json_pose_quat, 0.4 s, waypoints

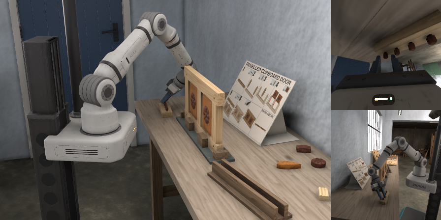R 242 558 52, -62 20 -76, -30 -95 0, 30. Base. Camera 544 -1542 739, -13 93 -33, 99 13 -2
{"arm": {"position": [0.242, 0.558, 0.052], "rotation": [0.053, -0.928, 0.143, 0.340], "gripper": 0.030}, "base": [0.000, 0.000, 0.000]}

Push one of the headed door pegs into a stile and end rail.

{"arm": {"position": [0.243, 0.558, 0.051], "rotation": [0.053, -0.928, 0.143, 0.339], "gripper": 0.000}}
